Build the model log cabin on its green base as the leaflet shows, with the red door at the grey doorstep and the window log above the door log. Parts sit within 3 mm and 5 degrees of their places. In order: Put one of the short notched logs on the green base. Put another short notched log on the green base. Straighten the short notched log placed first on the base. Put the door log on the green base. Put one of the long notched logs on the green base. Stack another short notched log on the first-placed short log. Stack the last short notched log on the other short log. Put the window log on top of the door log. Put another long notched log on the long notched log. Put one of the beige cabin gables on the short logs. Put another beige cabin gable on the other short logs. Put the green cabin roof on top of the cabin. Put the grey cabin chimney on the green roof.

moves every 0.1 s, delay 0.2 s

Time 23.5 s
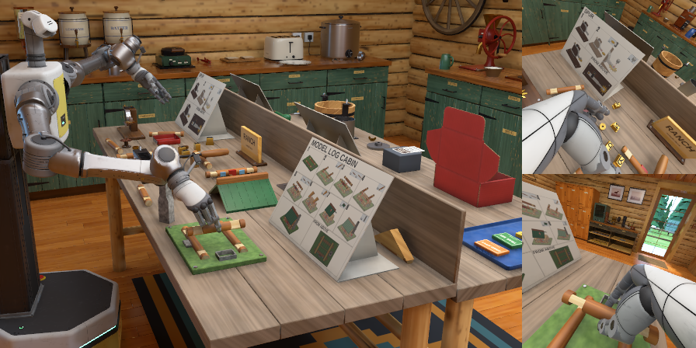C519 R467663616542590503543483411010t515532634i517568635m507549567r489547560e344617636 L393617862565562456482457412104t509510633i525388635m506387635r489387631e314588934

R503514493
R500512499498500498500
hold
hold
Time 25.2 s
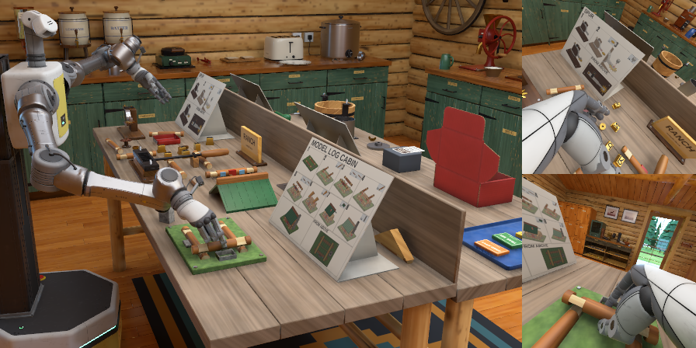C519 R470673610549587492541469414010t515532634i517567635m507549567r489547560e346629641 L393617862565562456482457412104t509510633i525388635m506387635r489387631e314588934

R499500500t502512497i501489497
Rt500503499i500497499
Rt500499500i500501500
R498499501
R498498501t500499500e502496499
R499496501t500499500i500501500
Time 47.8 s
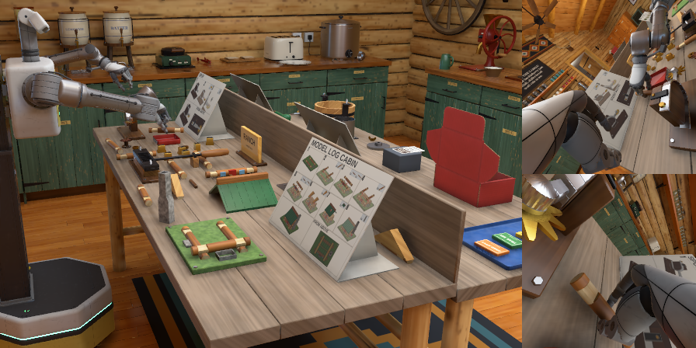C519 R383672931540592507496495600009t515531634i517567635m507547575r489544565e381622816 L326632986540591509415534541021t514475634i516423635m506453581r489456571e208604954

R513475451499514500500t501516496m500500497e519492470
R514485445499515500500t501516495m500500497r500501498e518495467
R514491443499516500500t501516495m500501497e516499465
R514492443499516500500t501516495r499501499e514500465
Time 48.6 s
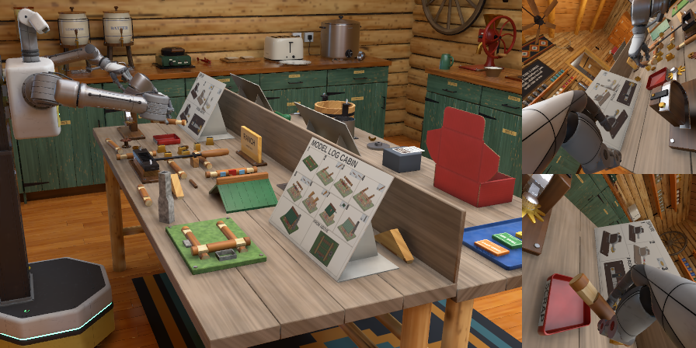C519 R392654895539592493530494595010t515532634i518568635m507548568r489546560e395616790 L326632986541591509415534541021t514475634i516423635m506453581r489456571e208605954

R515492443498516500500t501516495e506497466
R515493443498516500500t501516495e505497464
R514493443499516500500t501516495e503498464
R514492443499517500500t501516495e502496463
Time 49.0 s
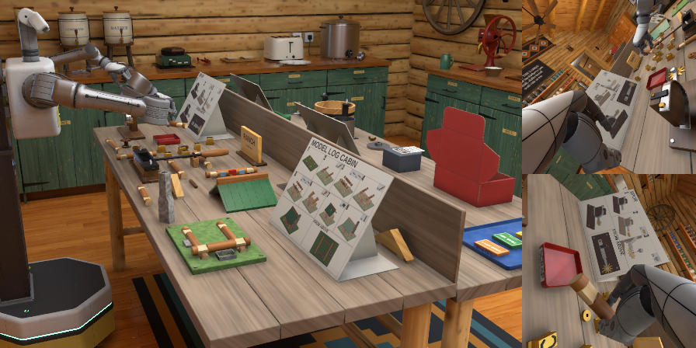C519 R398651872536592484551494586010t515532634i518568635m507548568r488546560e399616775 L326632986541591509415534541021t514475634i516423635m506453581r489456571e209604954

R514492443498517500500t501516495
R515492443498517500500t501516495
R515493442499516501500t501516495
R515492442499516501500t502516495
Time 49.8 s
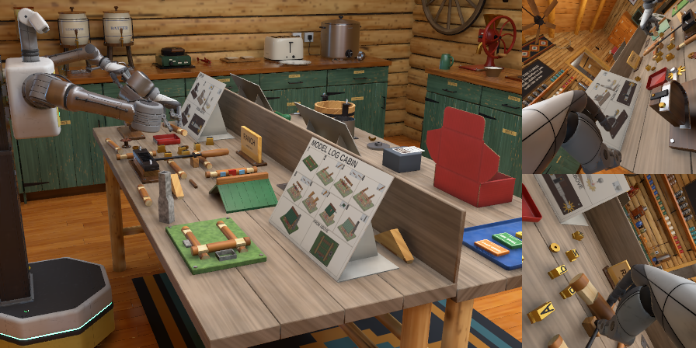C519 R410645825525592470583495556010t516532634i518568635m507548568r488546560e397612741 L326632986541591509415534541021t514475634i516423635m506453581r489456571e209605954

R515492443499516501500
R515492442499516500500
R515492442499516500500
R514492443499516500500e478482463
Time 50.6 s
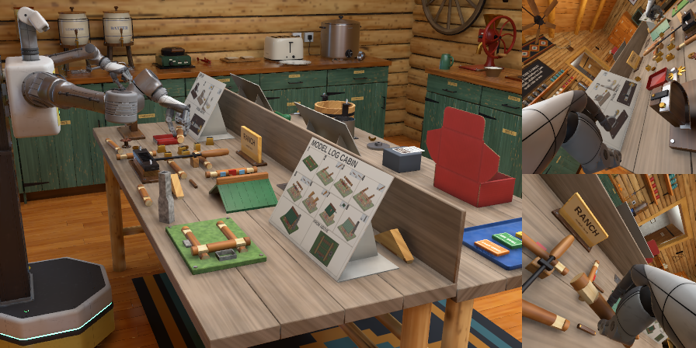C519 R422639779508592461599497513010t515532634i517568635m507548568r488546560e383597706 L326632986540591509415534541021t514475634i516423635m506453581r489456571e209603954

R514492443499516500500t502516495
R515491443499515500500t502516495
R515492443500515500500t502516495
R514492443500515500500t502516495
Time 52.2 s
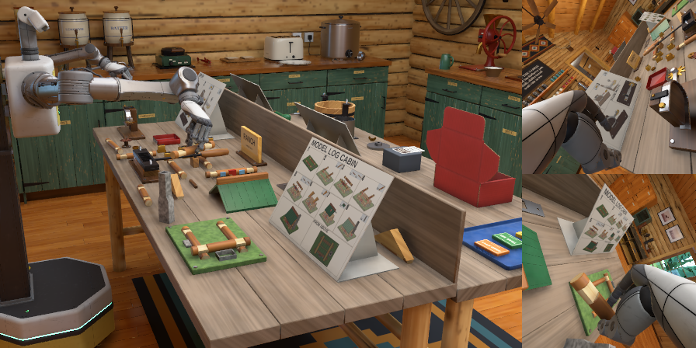C519 R445627686474592471572498431010t515532634i517568635m507548568r488546560e357579683 L326632986541591509415534541021t514475634i516423635m506453581r489456571e209604954

R513515447499515499500t501516495
R513524449499514499500t501516495
R512535456498511499500t501516495
R509543464498509500500t501516495
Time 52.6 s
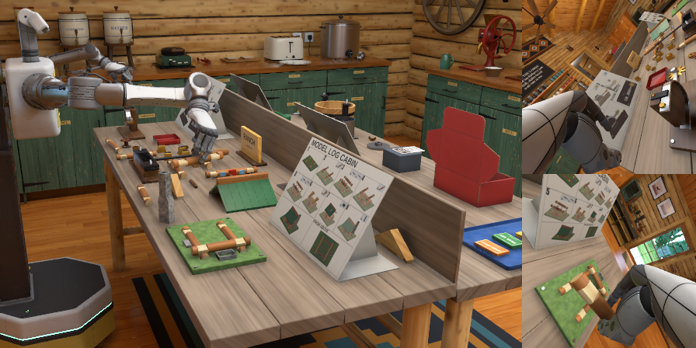C519 R451630663467592478555499416010t515532634i517568635m507548568r488546560e364584687 L326632986540591509415534541021t514475634i516423635m506453581r489456571e209604954

R506550473498507500500t501516495
R505553481499505499500t501516495
R503554489498503499500t501516495
R502550494t501516495
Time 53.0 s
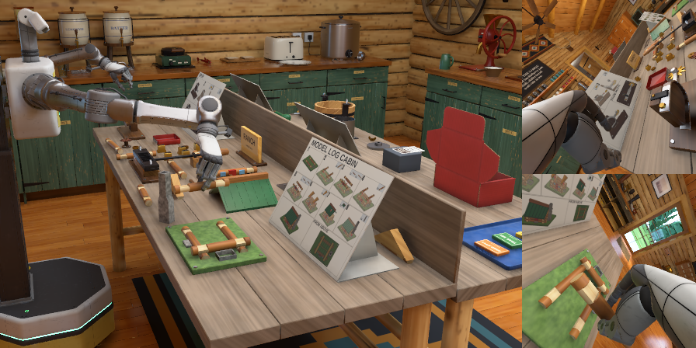C519 R455643649464592482543500410010t515532634i517568635m507548568r488546560e374597695 L326632986540591509415534541021t514475634i516423635m506453581r489456571e209605954

R501539498t501516495
R500526501499500499500t501516495
R500513502t501516496
Rt501516496
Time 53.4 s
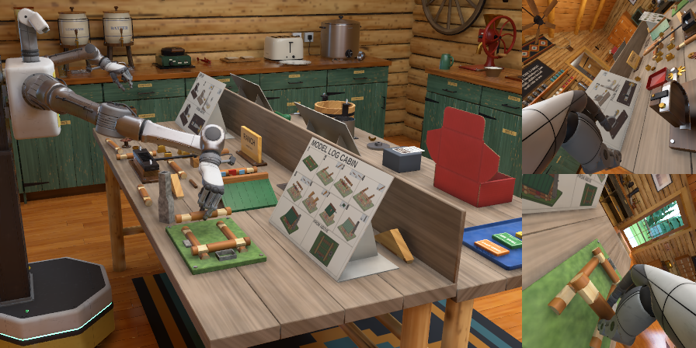C519 R456666644463592483539499408010t515532634i517568635m507548568r488546560e379609702 L326632986540591509415534541021t514475634i516423635m506453581r489456571e209605954

Rt501516495
Rt501516495
Rt501516495
Rt501516495
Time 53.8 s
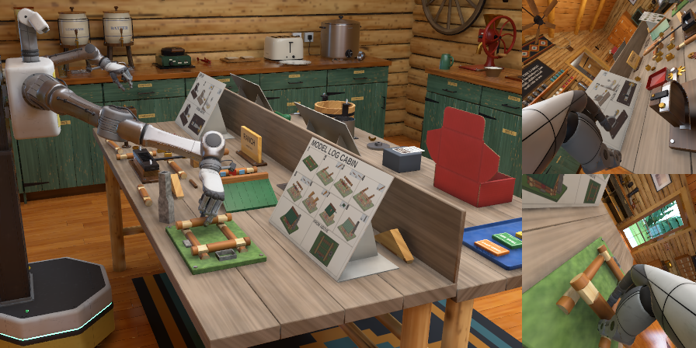C519 R456670644464592483539498408010t515532634i517567635m507548568r488546560e379611703 L326632986540591509415534541021t514475634i516423635m506453581r489456571e209605954

R498499501t501516495
R498499502t501516495
Rt501516495
Rt501516495
Rt501516495
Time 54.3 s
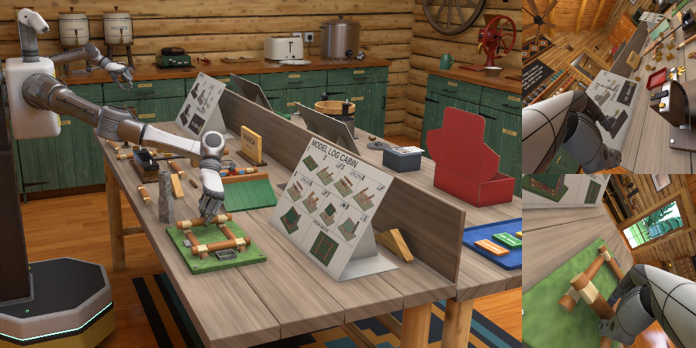C519 R456670644464592483539498408010t515532634i517568635m507548568r488546560e379611703 L326632986540591509415534541021t514475634i516423635m506453581r489456571e209605954

Rt501516495
R499500500501500500500t501516495
R500502500501500501500t501516495
R501503501501501501500t501516495
R501503502t501516495
R500503501501500500500t501516495
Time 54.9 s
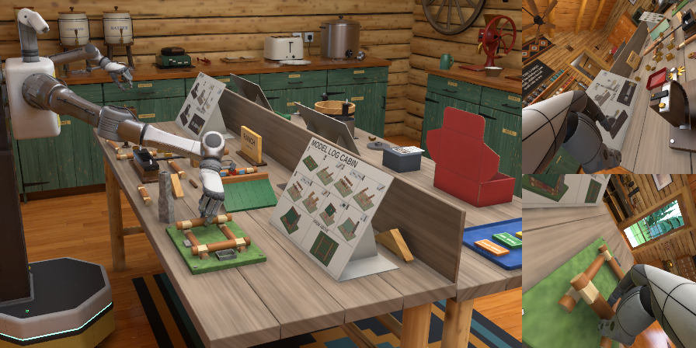C519 R456670644464592483539499408010t515532634i517568635m507548568r488546560e380612704 L326632986540591509415534541021t514475634i516423635m506453581r489456571e209605954

R499504500t501516495
R498504500500500500500t501516495
R499504500t501516495
R499504501t501516495
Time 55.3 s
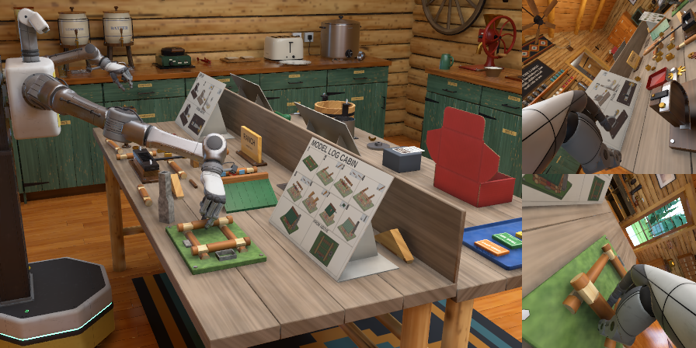C519 R457672645463592485538500408010t515532634i517568635m507548568r488546560e383614709 L326632986540591509415534541021t514475634i516423635m506453581r489456571e209605954

R499503501t500516495
R497502500t500516495
R498501500t500516495
Rt500516495
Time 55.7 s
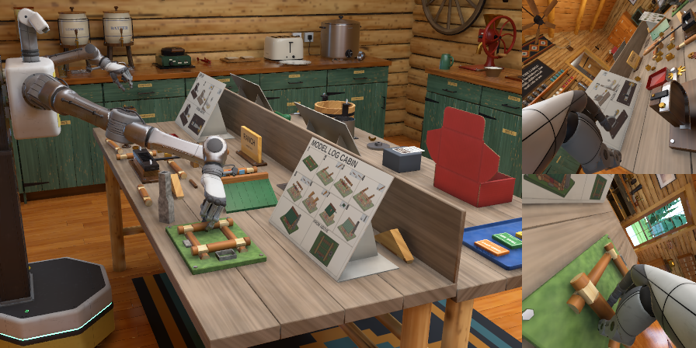C519 R457674645463592485538500408010t515532634i517568635m507548568r488546560e384615711 L326632986540591509415534541021t514475634i516423635m506453581r489456571e209605954

Rt500516495
Rt500516495
Rt500516495
Rt500512497i502489497
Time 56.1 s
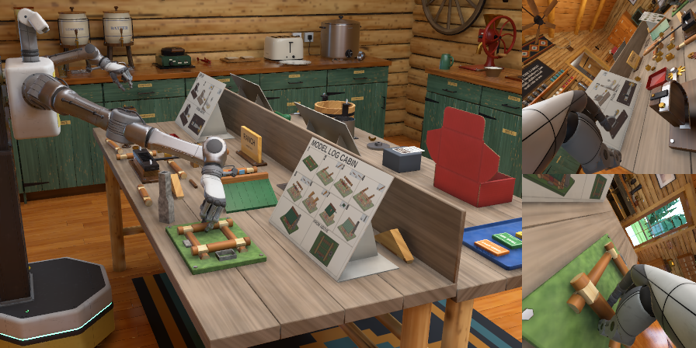C519 R457675645463592485538500408010t515532634i517567635m507548568r488546560e384616712 L326632986540591509415534541021t514475634i516423635m506453581r489456571e209605954

Rt500504499i501496499
R498499500t500499500i500501500
R498498500
R498495500t500499500
R498488500t500499500i500501500
R499482500500500499500
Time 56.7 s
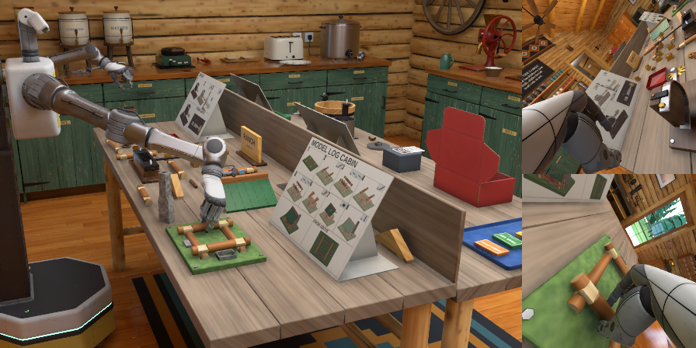C519 R457674645463592485538500408013t515530634i517569635m507548568r488546560e384616711 L326632986540591509415534541021t514475634i516423635m506453581r489456571e209605954

R499476504499499495500t500496500i500504500
R500474508497499490500i500505500m500498503r500498504
R500477511496498484500m500499508r501497507e464473456
R502484514498498481500i500503500m500499510r501497507e467475466
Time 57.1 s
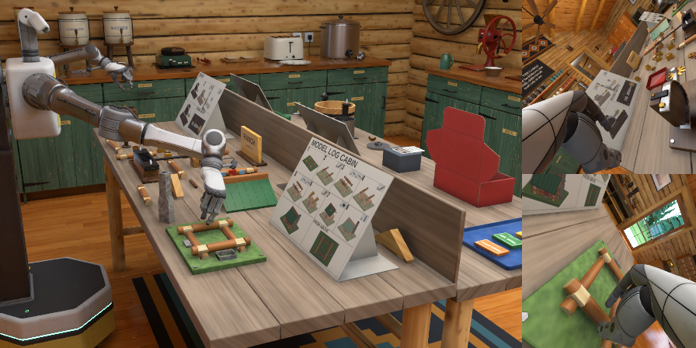C519 R458667646467593483539497408016t515528634i517572635m507548568r488546560e380611704 L326632986540591509415534541021t514475634i516423635m506453581r489456571e209605954

R502488516499497480500m500500507r501499506e471479472
R504489517501497480500m500500502r500500505e475484478
R504489517503498480500m500500502
R504489517505498480500
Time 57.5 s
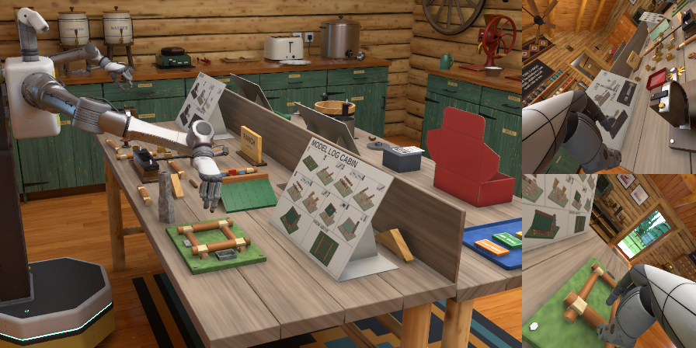C519 R460661651493597478540482410019t514526634i517576635m507547578r490543568e366601688 L326632986540591509415534541021t514475634i516423635m506453581r489456571e209604954

R504487517507497480500m500500502
R504488517509497481500
R504489515511497483500m500501501
R504491513511497485500
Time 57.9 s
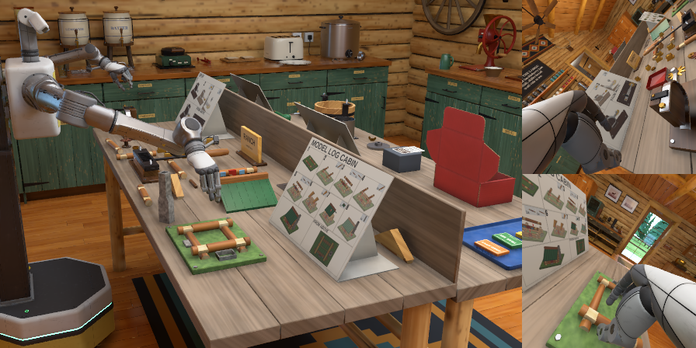C519 R463656659521597484537477410019t514525634i517576635m507546579r489543571e356594681 L326632986540591509415534541021t514475634i516423635m506453581r489456571e209604954

R503492509509498489500
R501495506507499493500
R500497503
hold
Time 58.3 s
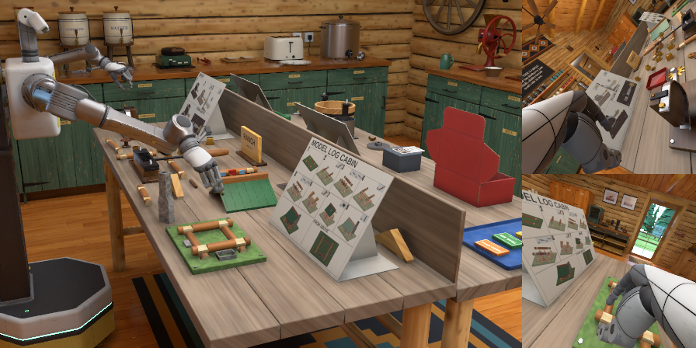C519 R465653664538593496536482409020t514525634i517576635m507547580r489543571e351589678 L326632986540591509415534541021t514475634i516423635m506453581r489456571e209604954

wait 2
R499499500
hold
B498493500
B494481500
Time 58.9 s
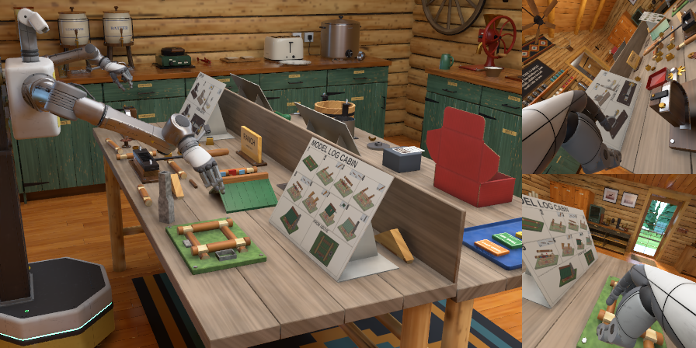C519 R466652665540592500536484408020t514525634i517576635m507547580r489543571e350588678 L326632986540591509415534541021t514475634i516423635m506453581r489456571e209604954

B489468500
B485456500
B483447500
B481441500
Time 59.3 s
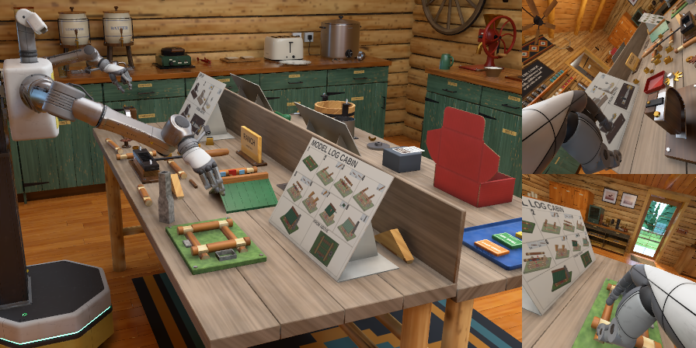C519 R466652656540592499536484408020t514525634i517576635m507547580r489543571e351588671 L326633977540591508415534540021t514475634i516423635m506453581r489456571e209604947

B480439500
B481440500
B482445500
B484452500
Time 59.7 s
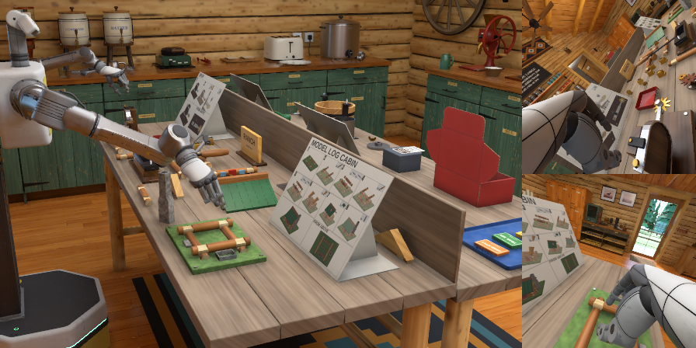C519 R468652630540592500536484408020t514525634i517576635m507547580r489543571e352588647 L328632951540591509415534541021t514475634i516423635m506453581r489456571e211604923

B488463500
B493477500
B497490500
hold
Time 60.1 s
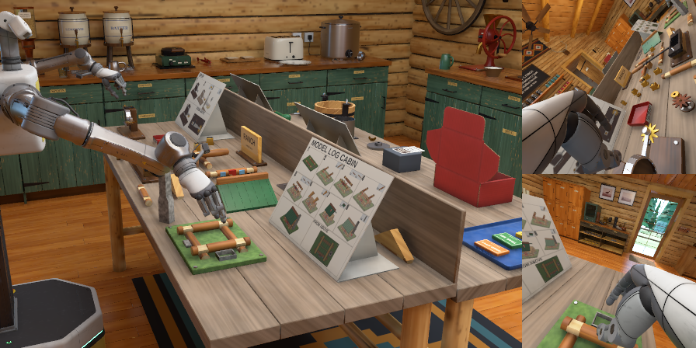C519 R470653610540592500536485408020t514525634i517576635m507547580r489543571e354588626 L330632931540591509415534541021t514475634i516423635m506453581r489456571e212604902

hold
hold
R499501497
hold
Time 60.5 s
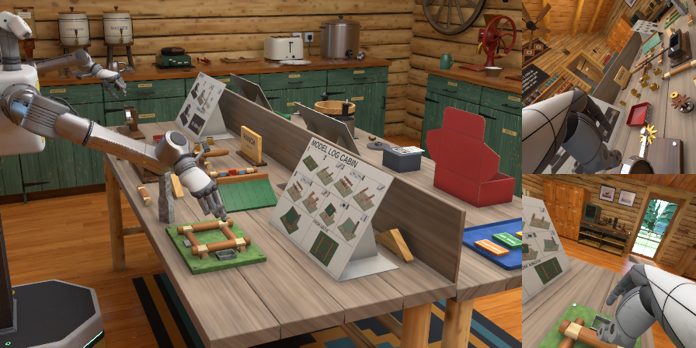C519 R470652611540592500536484408020t514525634i517576635m507547580r489543571e354588623 L330633932540591509415534540021t514475634i516423635m506453581r489456571e213604900

hold
hold
R499504501
R499512501
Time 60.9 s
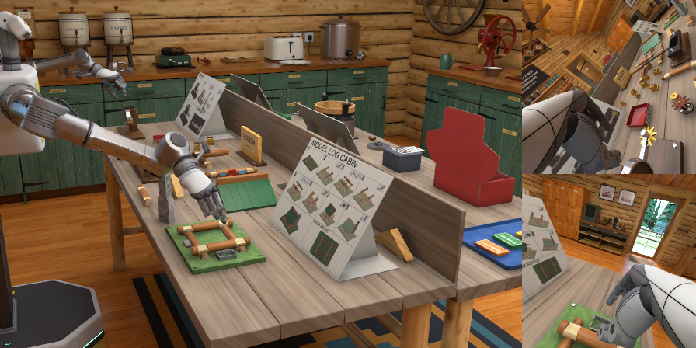C519 R470652610540592500536484408020t514525634i517576635m507547580r489543571e354588623 L330632931540591509415534541021t514475634i516423635m506453581r489456571e213604899

R499522502
R499527502500500499500
R499524502
R499517501
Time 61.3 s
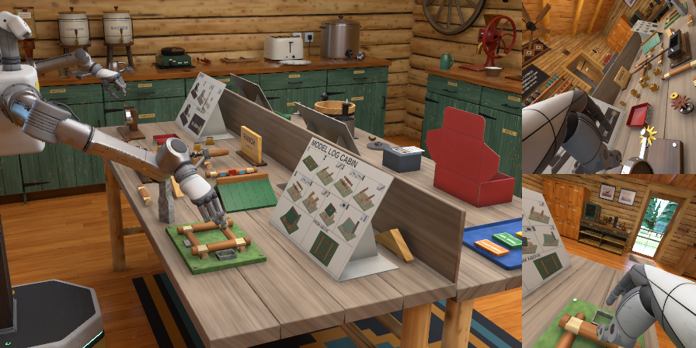C519 R470659611540592500536484408020t514525634i517576635m507547580r489543571e355591623 L330632931540591509415534541021t514475634i516423635m506453581r489456571e213604899

R499507500
R498502500
hold
hold
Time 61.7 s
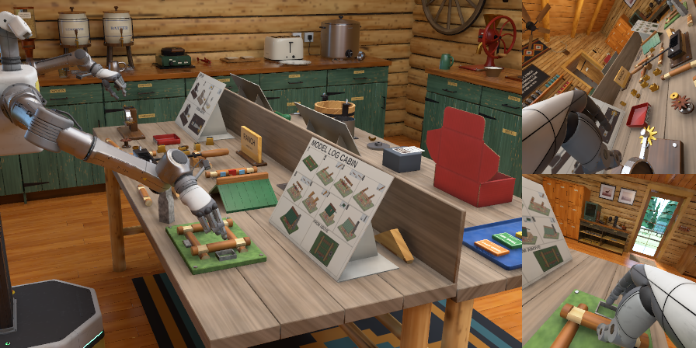C519 R470665611541591500536484408020t514525634i517576635m507547580r489543571e356596623 L330632931540591509415534541021t514475634i516423635m506453581r489456571e213604899

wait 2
R499499499
hold
R500499499
hold
R499499500
hold
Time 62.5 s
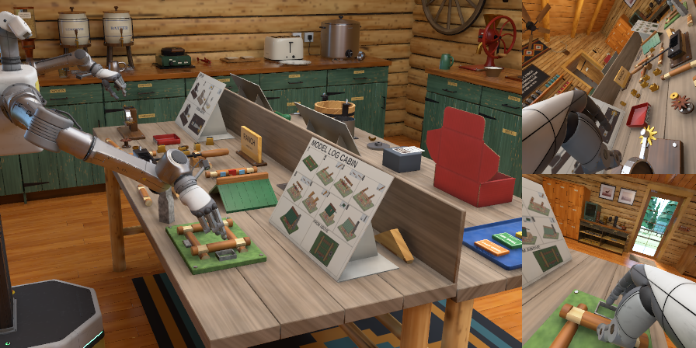C519 R470665611541591500536484408020t514525634i517576635m507547580r489543571e356596623 L330632931540591509415534541021t514475634i516423635m506453581r489456571e213604899

R499501500
R499505500
R499510500
R498514499500499500500
R498515499t500502500i499498500
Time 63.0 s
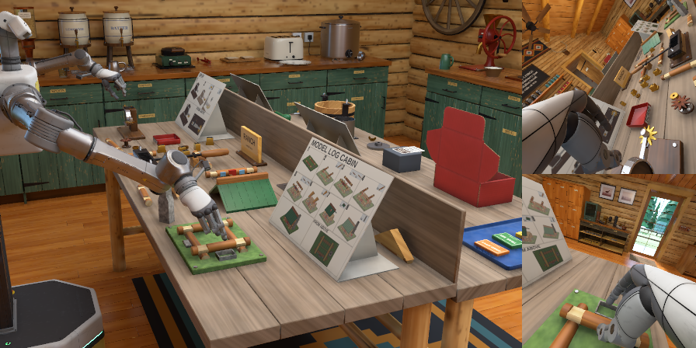C519 R470665611541591500536484408020t514525634i517576635m507547580r489543571e356597623 L330632931540591509415534541021t514475634i516423635m506453581r489456571e213604899

R499512499501500500500t501503500i500496500
R499507500i500496500
R499502500t500503500i500496500
Ri500496500
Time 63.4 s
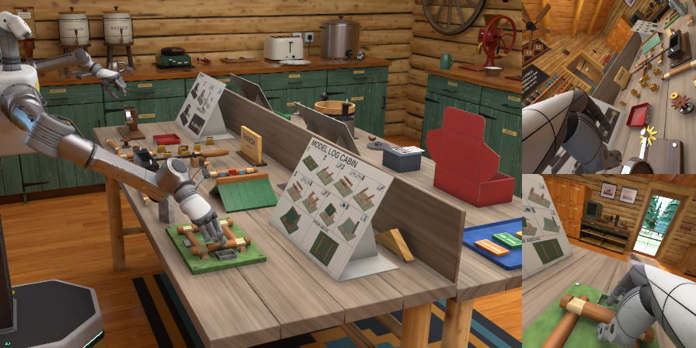C519 R470672610540592501537484408018t515527634i516575635m507547580r489543571e356600624 L330632931540591509415534541021t514475634i516423635m506453581r489456571e213604899

Rt500502500i500496500
Rt500502500i500496500
Rt500503500i500495500
Ri499500500
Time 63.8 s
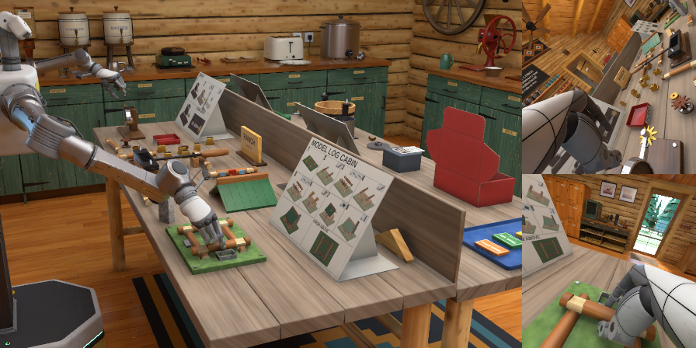C519 R470673610540591501537485408013t515530634i517570635m507547580r489543571e356601624 L330632931540591509415534541021t514475634i516423635m506453581r489456571e213604899

Rt500502500i500497499
Rt500508498i501490497m500500498r500500498
Rt501514496i503484495m500500496r500500497
Rt501513496r500500497
Rt500507498i501492498m500500497r500500497
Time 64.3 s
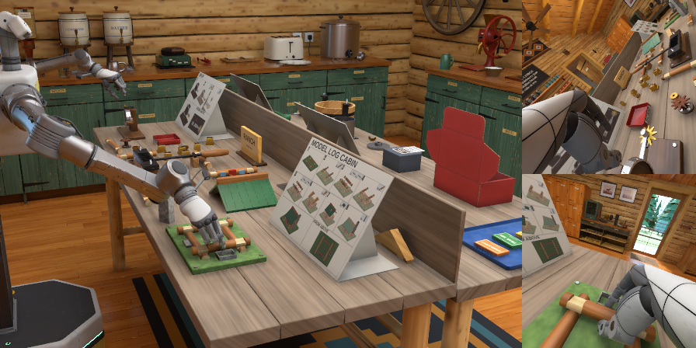C519 R470672610540591501537485408011t515531634i516569635m507547580r489543571e356601624 L330632931540591509415534541021t514475634i516423635m506453581r489456571e213604899

R499499500499500500500t500505499i501494498m500500497r500500497
R499498500497500499500t500505499m500500497r500500497
R499498501495500498500t500506499i501494498m500500497r500501497
R499498501495500497500t500507499m500500497r500501497
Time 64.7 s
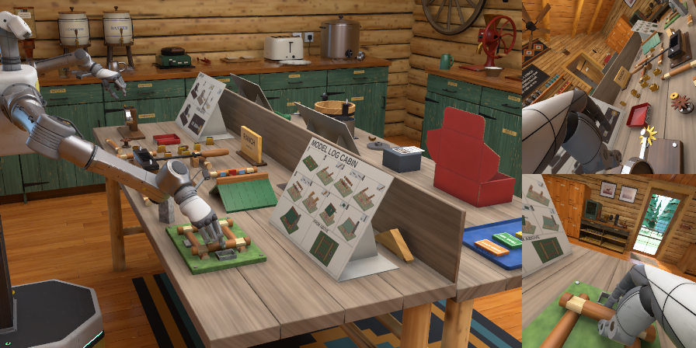C519 R470673610540591501537485408010t515531634i517567635m507548576r489543567e356601624 L330632931540591509415534541021t514475634i516423635m506453581r489456571e213604899

R499499500495500497500
R499499500494500498500m500500497r500501498
R499500500494500498500
R500500500494500497500
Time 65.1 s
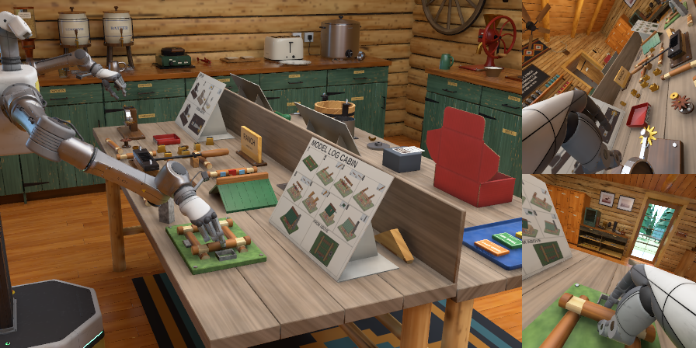C519 R470672611543590494536477410010t515531634i517567635m507548572r489544563e356602624 L330632931540591509415534541021t514475634i516423635m506453581r489456571e213604899

R499501500495501497500t500506498m500501499r500501499
R499503500497501498500
R499503500
R499501500499500500500
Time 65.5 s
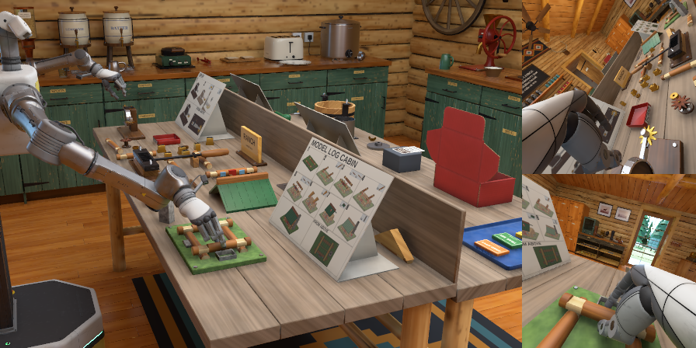C519 R470672610546588486535468412010t515531634i517567635m507548570r489545562e356605624 L330632931540591509415534541021t514475634i516423635m506453581r489456571e213604899

R499500500
hold
hold
R499501499t500503499i500497499
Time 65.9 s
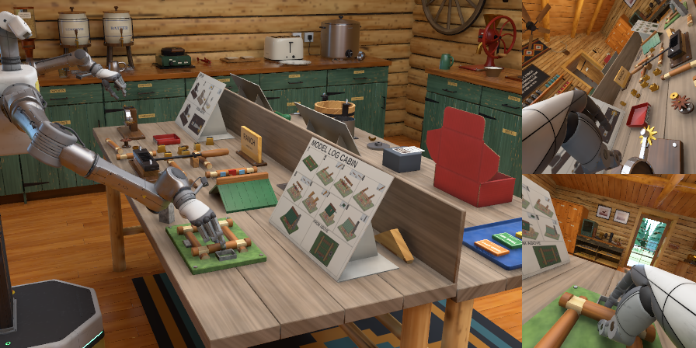C519 R470673610546587485534466412011t515531634i517568635m507549569r489546561e356606624 L330632931540591509415534540021t514475634i516423635m506453581r489456571e213604899

Rt500501500i500499500
Rt500499500i500501500
R499500500
R499499500t500498500i500501500
R499498500
R499496501t499494500i500503500
